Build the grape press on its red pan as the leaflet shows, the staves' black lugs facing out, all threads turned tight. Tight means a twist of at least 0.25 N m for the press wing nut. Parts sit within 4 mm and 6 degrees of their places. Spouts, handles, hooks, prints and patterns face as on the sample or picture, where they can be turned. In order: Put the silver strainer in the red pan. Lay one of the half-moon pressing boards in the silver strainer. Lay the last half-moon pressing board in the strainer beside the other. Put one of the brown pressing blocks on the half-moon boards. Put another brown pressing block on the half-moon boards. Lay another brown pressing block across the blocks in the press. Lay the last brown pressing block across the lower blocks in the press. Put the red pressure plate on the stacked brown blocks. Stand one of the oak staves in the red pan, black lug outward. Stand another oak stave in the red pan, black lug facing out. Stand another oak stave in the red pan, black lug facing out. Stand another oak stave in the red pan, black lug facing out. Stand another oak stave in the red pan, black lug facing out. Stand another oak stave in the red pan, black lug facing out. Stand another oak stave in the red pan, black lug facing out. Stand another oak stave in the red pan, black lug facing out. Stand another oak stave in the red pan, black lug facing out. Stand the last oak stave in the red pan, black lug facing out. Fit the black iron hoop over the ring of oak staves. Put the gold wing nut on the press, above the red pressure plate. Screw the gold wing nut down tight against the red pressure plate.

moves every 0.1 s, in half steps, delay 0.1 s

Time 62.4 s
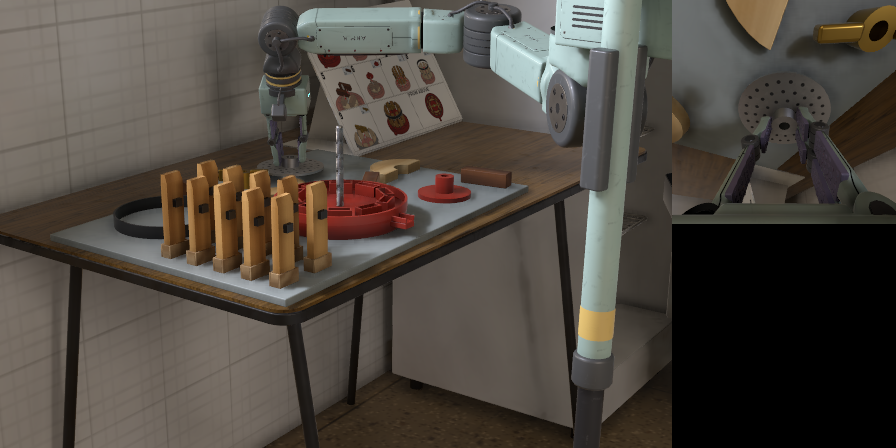C517 R477617751504595532401500512031e564562718

R522422435500514500500
R526430421500518500500
R527442415500518498500
R530444412498518498500
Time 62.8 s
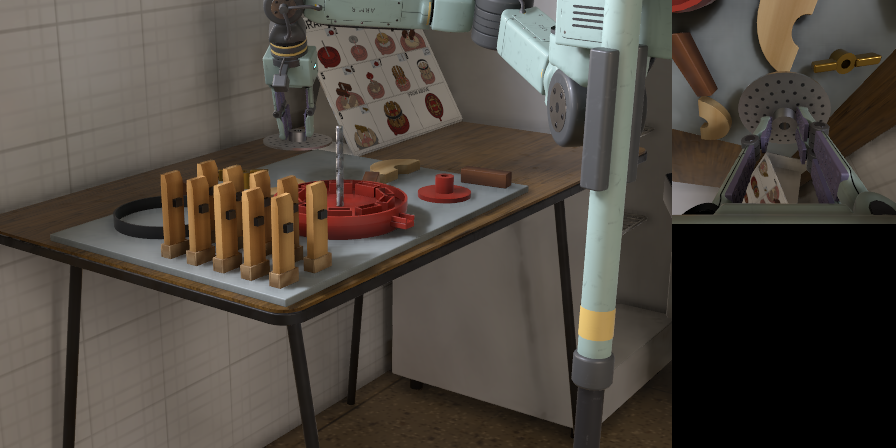C517 R482602736507594532403499523031e568554717

R530448412498520500500
R530450410498520500500e509444483
R528452410498520498500e504438478
R530450408500520498500
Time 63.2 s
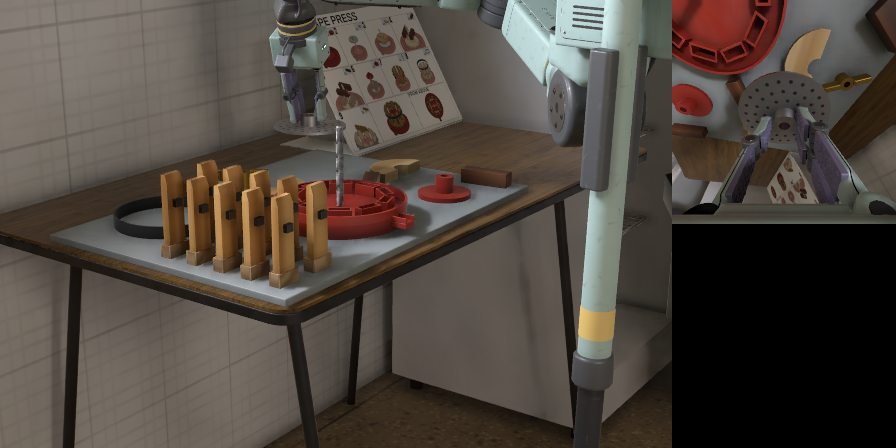C517 R488593720511594531406499535031e570547715

R529450408500520500500
R530452410498520500500
R529454408498520498500
R529462408498520498500
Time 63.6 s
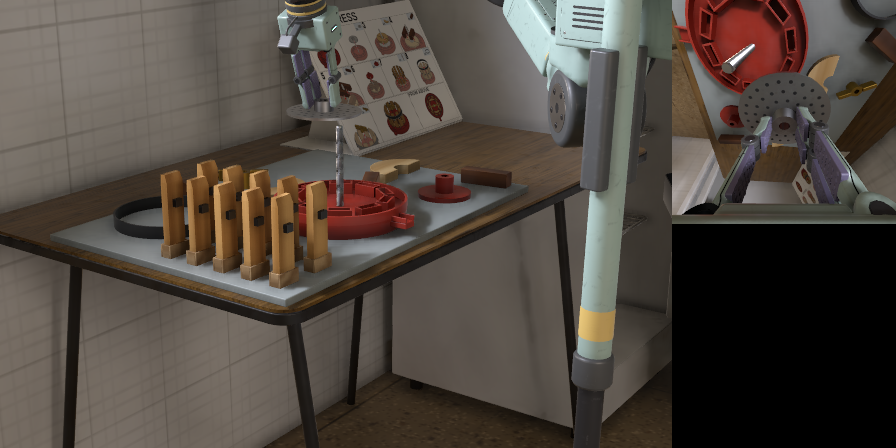C517 R495582698516594529413499550031e569535710

R527482413498518500500
R525502425498516500500
R515516452
R506522479500504500500
